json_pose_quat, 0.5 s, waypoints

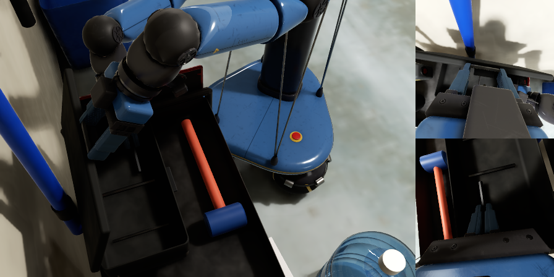R 671 -128 902, 42 39 -82, 68 -73 0, 9. L 778 -100 1090, 45 -45 -77, -71 -70 0, 60. Camera 1042 229 1685, -48 -23 -85, -43 90 0
{"right": {"position": [0.671, -0.128, 0.902], "rotation": [0.111, -0.888, -0.349, -0.279], "gripper": 0.009}, "left": {"position": [0.778, -0.100, 1.090], "rotation": [0.131, 0.868, -0.362, 0.313], "gripper": 0.060}}

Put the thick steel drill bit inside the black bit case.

{"right": {"position": [0.672, -0.130, 0.895], "rotation": [0.111, -0.887, -0.349, -0.283], "gripper": 0.020}, "left": {"position": [0.777, -0.100, 1.092], "rotation": [0.131, 0.867, -0.361, 0.316], "gripper": 0.057}}
